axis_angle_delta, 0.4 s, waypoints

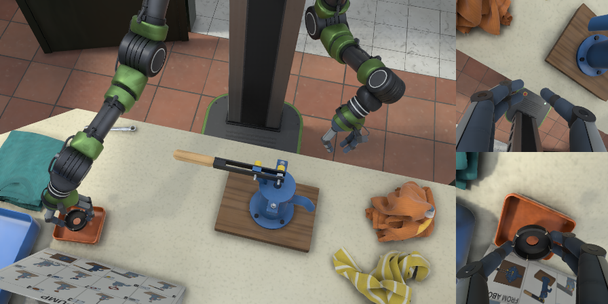R 707 -431 63, 15 9 -98, -52 85 0, 56, tips 0 -37 145, 12 36 147, -12 37 147. L 389 276 151, 21 -1 -98, 41 -91 10, 26, tips 0 22 145, 12 -21 147, -12 -21 146. Camera 1038 64 1277, -45 -8 -89, -18 98 1

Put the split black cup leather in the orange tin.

right position: -0.1 0.0 -1.3; rotation: 0.08 0.97 -0.24 1.1; gripper: 4.1; thumb: 0.0 1.3 -0.2; index: 0.0 -1.1 -0.1; middle: 0.0 -1.1 -0.1
left position: 0.0 0.0 0.0; gripper: 2.7; thumb: 0.0 0.0 0.0; index: 0.0 0.0 0.0; middle: 0.0 0.0 0.0
